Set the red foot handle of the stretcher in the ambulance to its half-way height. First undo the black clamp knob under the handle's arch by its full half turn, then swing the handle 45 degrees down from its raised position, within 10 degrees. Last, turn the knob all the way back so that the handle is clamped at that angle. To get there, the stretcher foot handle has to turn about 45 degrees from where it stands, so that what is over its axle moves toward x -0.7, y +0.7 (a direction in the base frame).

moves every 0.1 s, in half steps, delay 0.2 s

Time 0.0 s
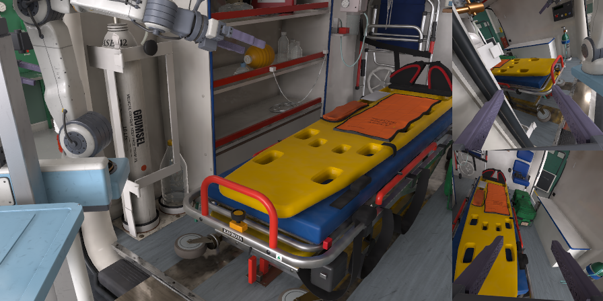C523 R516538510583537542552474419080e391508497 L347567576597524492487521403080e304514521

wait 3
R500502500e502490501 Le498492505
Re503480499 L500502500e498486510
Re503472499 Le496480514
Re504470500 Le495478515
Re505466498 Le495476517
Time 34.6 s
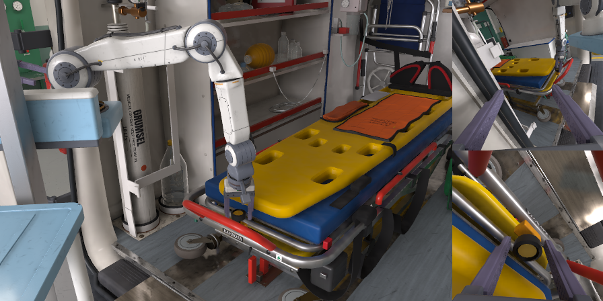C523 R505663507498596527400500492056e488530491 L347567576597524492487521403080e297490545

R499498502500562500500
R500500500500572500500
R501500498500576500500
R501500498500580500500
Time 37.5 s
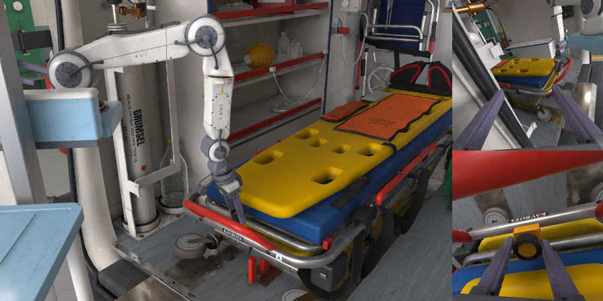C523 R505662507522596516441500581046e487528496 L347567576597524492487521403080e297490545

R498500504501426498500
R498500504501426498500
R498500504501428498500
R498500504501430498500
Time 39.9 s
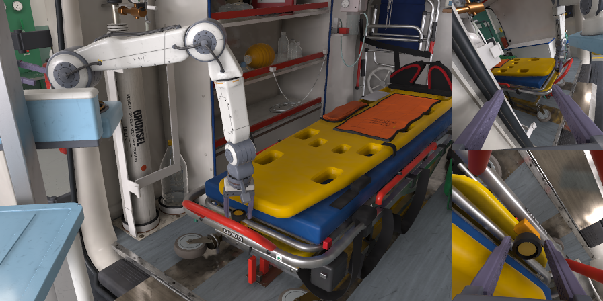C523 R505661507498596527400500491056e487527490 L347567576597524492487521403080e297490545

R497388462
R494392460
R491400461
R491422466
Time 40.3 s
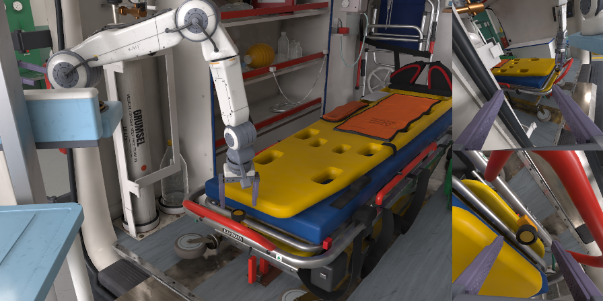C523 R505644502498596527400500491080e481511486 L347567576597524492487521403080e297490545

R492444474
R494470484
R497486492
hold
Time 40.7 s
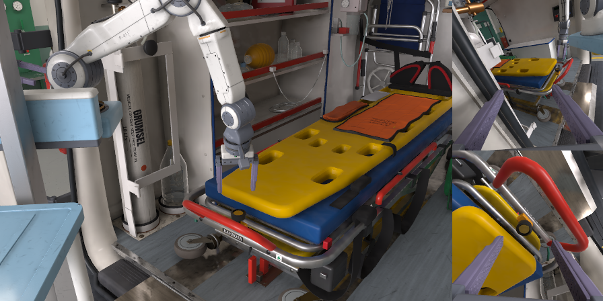C523 R504631496498596527400500491080e475502483 L347567576597524492487521403080e297490545

hold
hold
hold
hold
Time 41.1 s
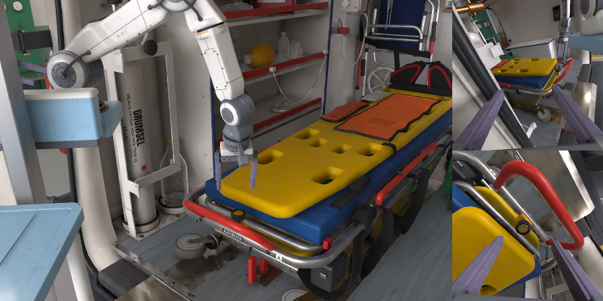C523 R503630495498596527400500491080e475502483 L347567576597524492487521403080e297490545

hold
hold
hold
hold
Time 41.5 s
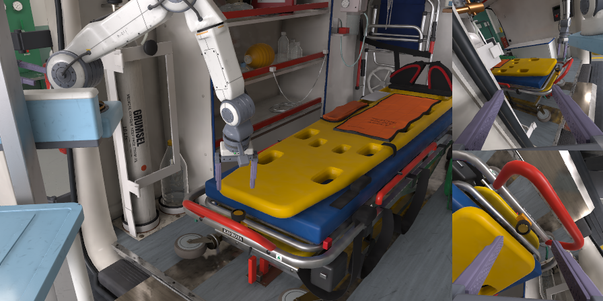C523 R503630495498596527400500491080e475502483 L347567576597524492487521403080e297490545

hold
hold
hold
hold
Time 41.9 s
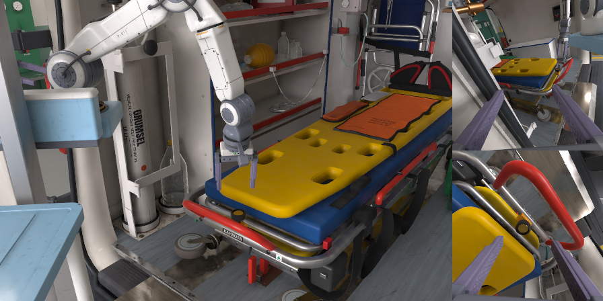C523 R503630496498596527400500491080e475502483 L347567576597524492487521403080e297490545

done
